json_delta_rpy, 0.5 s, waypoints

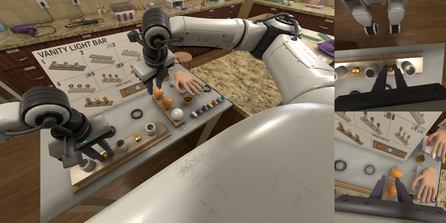R 498 -204 989, 33 -7 -94, 17 -98 13, 37. L 369 68 905, 0 0 -100, -9 100 0, 24. Base. Head -32 52. Camera 134 -40 1330, 53 -33 -78, -53 -85 0

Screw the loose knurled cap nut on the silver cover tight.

{"right": {"position": {"x": -0.1, "y": -0.3, "z": 0.3}, "rotation": {"roll": 0.2, "pitch": 0.2, "yaw": -0.4}}, "left": {"position": {"x": -1.4, "y": -0.4, "z": 0.0}, "rotation": {"roll": 0.0, "pitch": -0.4, "yaw": -62.2}, "grip": 0.10}}
